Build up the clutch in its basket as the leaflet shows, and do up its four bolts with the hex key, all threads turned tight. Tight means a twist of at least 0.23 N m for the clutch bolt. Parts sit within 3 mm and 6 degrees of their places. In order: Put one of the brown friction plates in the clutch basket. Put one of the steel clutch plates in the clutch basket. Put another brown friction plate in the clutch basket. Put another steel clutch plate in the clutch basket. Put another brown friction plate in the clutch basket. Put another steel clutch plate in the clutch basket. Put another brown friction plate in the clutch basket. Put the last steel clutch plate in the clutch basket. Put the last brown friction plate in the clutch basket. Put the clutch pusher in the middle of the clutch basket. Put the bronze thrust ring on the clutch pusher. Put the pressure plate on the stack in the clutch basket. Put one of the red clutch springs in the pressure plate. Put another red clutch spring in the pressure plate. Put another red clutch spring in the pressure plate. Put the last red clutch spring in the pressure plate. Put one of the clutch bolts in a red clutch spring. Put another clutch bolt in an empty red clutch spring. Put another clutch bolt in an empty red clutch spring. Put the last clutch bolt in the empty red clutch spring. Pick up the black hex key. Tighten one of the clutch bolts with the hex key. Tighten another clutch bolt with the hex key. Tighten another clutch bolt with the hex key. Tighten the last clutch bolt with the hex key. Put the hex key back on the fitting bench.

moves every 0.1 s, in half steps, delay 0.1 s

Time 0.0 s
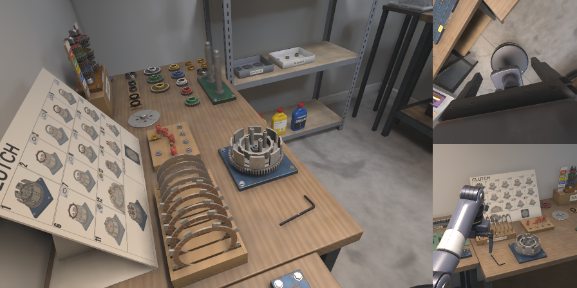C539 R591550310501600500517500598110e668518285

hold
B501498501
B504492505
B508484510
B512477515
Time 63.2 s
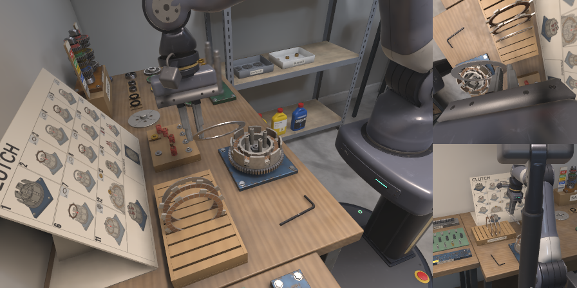C539 R489573352503600495403501474012e567483370

R542514537541500519500
R541514538542498518500
R541514538543500520500
R541514538543500520500
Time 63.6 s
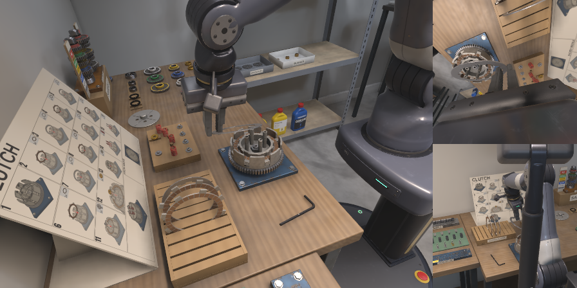C539 R498577360488596526404495472012e577478367

R542514537542500518500
R538516535542500518500
R529528527533500515500
R521540518521500511500
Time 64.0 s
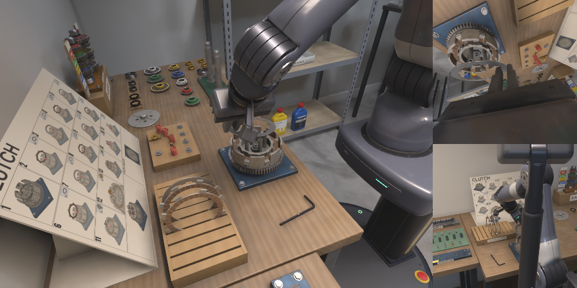C539 R506580367475581553405490470012e579478363

R511546510510500505500
R505542504
R501524502
hold
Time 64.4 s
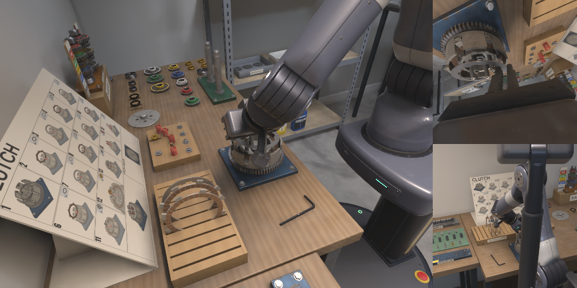C539 R508590369472576559406489469012e574481360

hold
hold
R501500502
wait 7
R501504502503500501500
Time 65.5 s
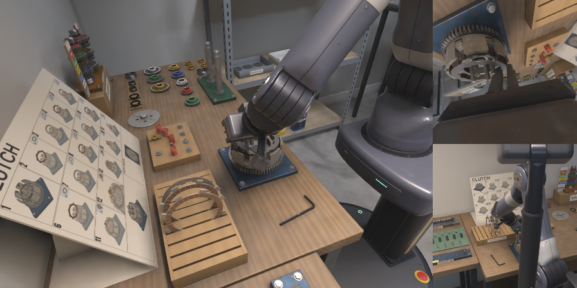C539 R508590369472576559406489469012e574481360

R501512502
R501514502503500501500
R501510502
R501506502
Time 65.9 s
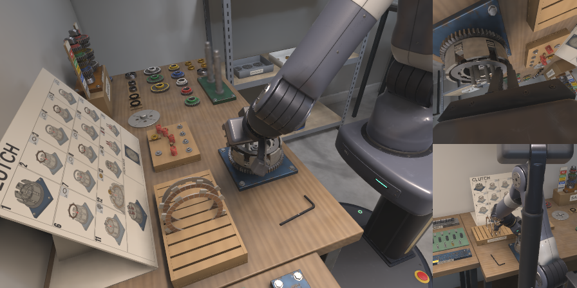C539 R508593369472575560406489469012e572482358

R501504502
hold
R498502501
hold
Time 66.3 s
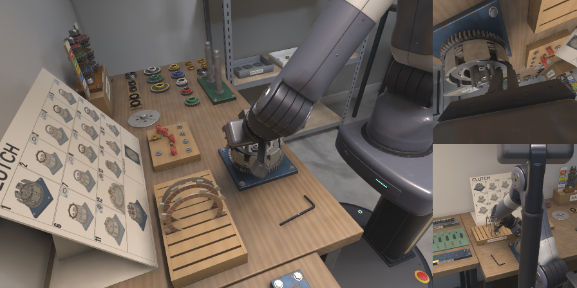C539 R508593369472575560406489469012e571483358

R497500499
R497500499501500497500
R497502499
R497500499501500497500
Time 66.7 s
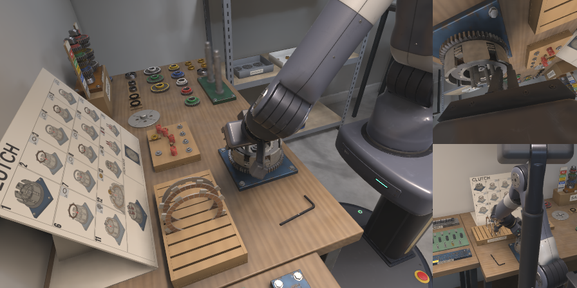C539 R508594369473575561405491469012e570483358

R497500499499500498510
R497500499500500500507
hold
hold
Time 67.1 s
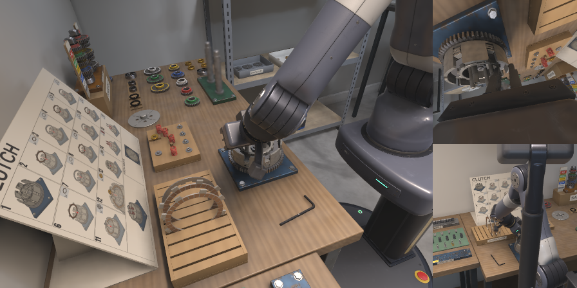C539 R507594369474575561405492469019e570483358

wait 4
R500478500
R498452494498500501513
R486438471499500506500
R471438443501500509500
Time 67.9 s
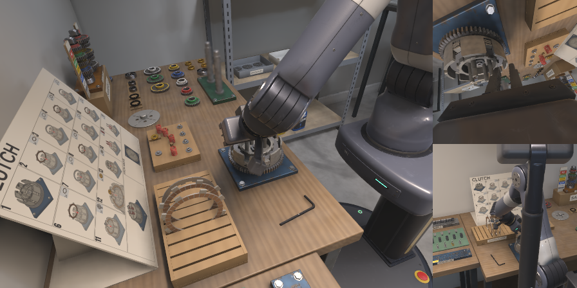C539 R507587368473575561405491469029e574481359

R459442420503502512500
R452444409502502515500
R450446406502502515500
R450448406502502515500
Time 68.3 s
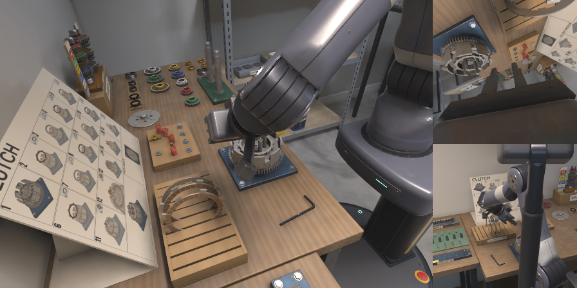C539 R498575350467571562406483470032e573484351

R451452403502502518500
R451464403502502518500
R450492406502500515500
R451522410502500515500
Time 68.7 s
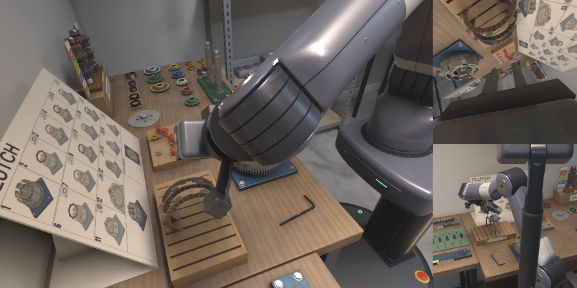C539 R487566328460565564408472471032e567493339

R456548419502500515500
R461566427501500513500
R471576454501500509500
R478580481499500506500
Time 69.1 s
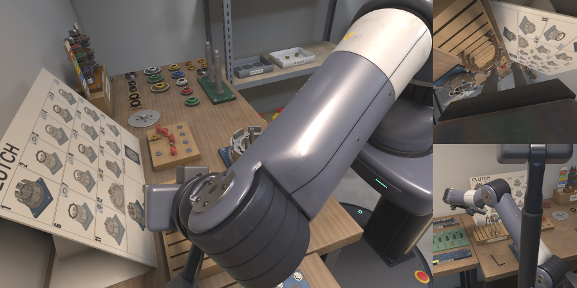C539 R477577311454560566411464471032e559509326

R488568500499500503500
R495548510
R499524510
hold
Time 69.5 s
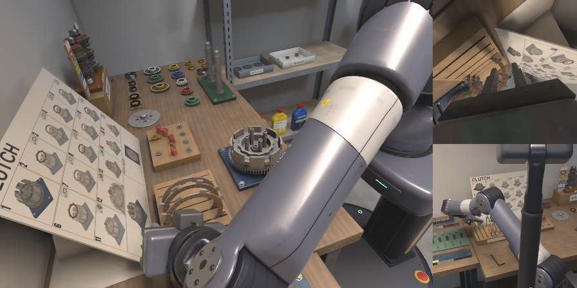C539 R475591310453559566412463471032e556515324

hold
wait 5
R502496503
hold
R502498503
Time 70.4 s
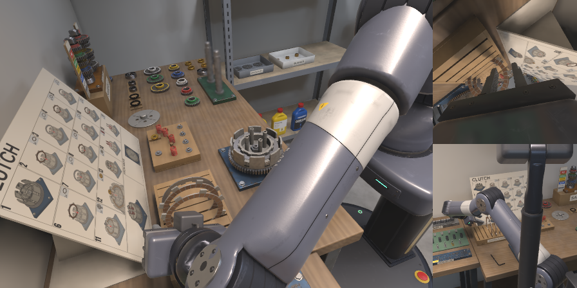C539 R475591311453559566412463471032e556515324

hold
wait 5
R497500514498500501495
R493500526
R492500529
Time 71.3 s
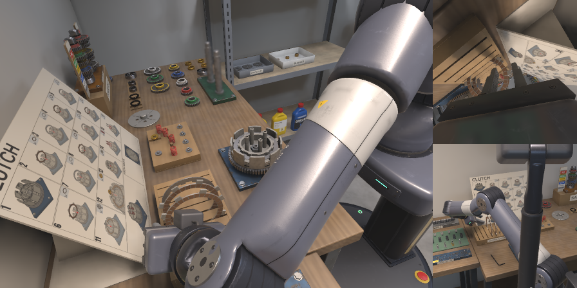C539 R474591313453559565412462471027e555514326

R494500525
R498498515
hold
hold
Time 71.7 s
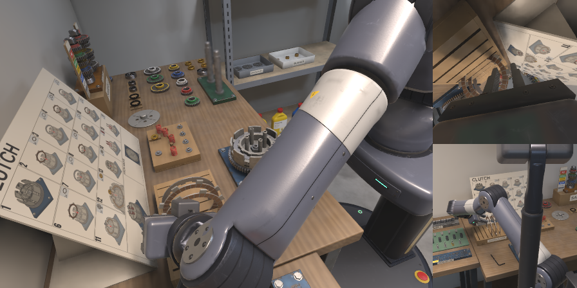C539 R473591316453559565412462471027e555513327

R501498502501500502473
hold
R501498502500500500500
hold
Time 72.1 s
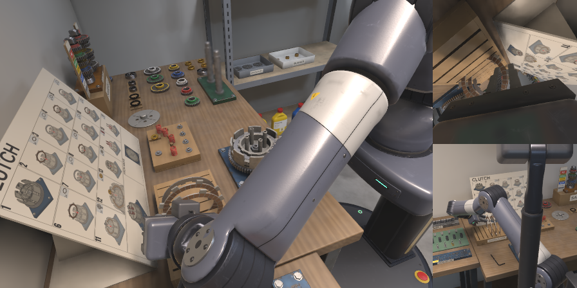C539 R473591316453559566412462471017e555513327

R502498503
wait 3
R502476503
R502450503497500499500
R503428505492498495500
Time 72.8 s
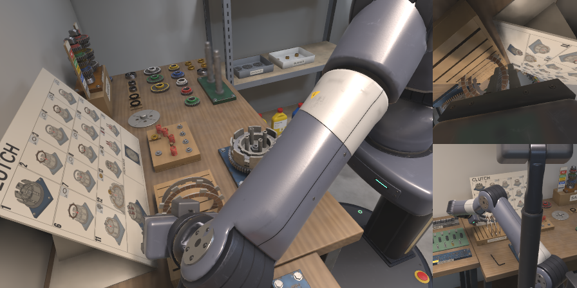C539 R473588316453559565412462471016e556510328

R504420507485496491500
R508414509474494485500
R512412511467494481500
R515416512463492478500
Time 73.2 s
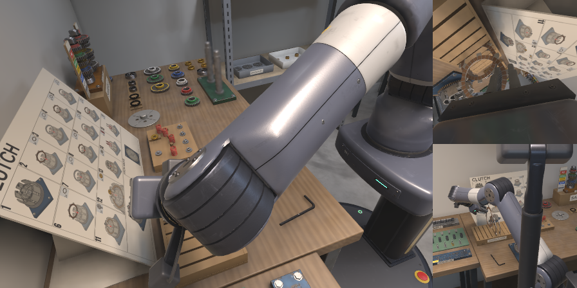C539 R474571317456572554410465473016e562497338

R516422514461492480500
R518438522463492478500
R523458528463492478500
R529482539463492478500
